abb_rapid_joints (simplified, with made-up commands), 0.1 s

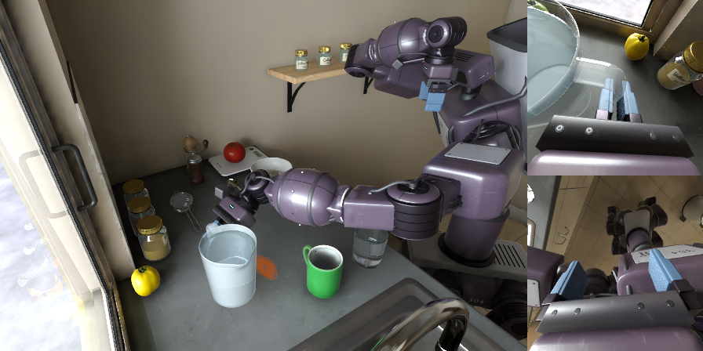R joints 131 15 -46 109 -64 108 -49, 318 141 332, 0 0 -100, 0 -100 0, 94. L joints 83 78 -65 79 30 -72 87, 817 572 103, 52 70 -49, 79 -61 -4, 10. Torso joints 154. Camera 535 1087 619, 24 -82 -51, -97 -26 -4
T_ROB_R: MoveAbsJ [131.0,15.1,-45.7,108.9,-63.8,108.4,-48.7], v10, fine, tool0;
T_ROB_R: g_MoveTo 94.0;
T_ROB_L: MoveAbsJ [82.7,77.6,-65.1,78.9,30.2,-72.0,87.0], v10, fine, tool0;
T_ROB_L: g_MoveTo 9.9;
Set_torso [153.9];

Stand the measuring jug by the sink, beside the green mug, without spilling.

T_ROB_R: MoveAbsJ [130.8,15.2,-45.7,109.2,-63.8,108.3,-48.7], v20, fine, tool0;
T_ROB_L: MoveAbsJ [80.7,82.2,-65.6,81.5,31.3,-70.9,86.0], v300, fine, tool0;
T_ROB_L: g_MoveTo 0.3;
